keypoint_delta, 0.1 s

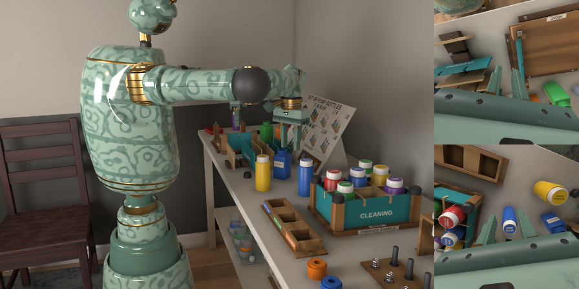R 221 333 1156, 0 100 0, -64 0 76, 40. L 81 372 1687, 0 100 0, 24 0 97, 20. Base. Camera 1325, -1 27 96, 100 4 0

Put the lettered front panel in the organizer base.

R500500500 L509514462517500495481500504 B500500500
